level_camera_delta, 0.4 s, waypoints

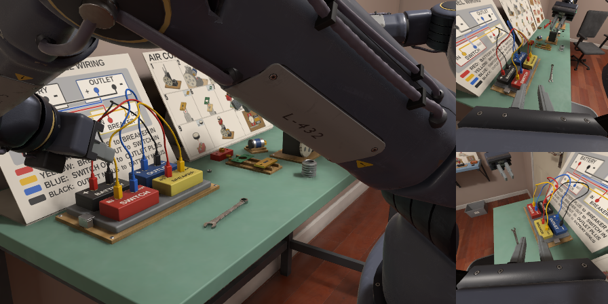R 31 189 917, -62 58 -52, -64 0 77, 24. L -187 197 611, 30 51 80, 94 -1 -35, 24. Base. Camera 374, 0 30 95, 100 0 0

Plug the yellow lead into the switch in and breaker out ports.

done
